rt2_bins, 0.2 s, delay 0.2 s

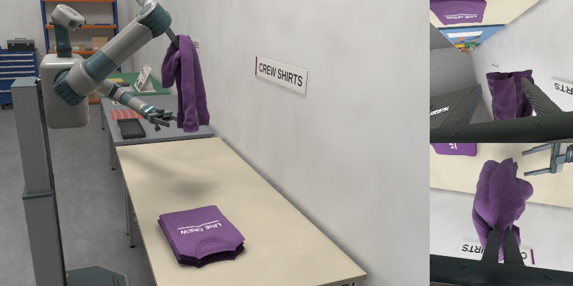R 555 -40 1563, 57 0 -82, 0 100 0, 9. L 552 46 1169, 37 -93 0, 93 37 0, 87. Base. Camera 111 -1885 1750, 30 89 -33, 95 -32 1

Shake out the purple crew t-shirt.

0 128 128 128 128 128 128 245 135 115 131 128 128 128 88 128 128 128
